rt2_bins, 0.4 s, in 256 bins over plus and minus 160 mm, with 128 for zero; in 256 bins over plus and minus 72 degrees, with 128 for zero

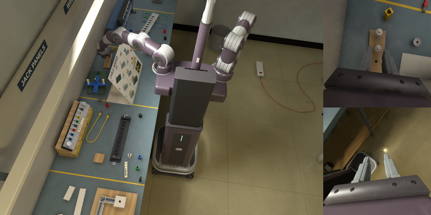R 305 -186 193, 34 37 -87, 73 -68 -1, 36. L 391 653 62, 50 -1 -87, -3 -100 -1, 28. Base. Camera -1091 140 1553, 57 1 -82, 11 -99 6

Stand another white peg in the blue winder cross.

0 128 128 128 128 128 128 157 134 128 118 128 128 128 178 128 128 128
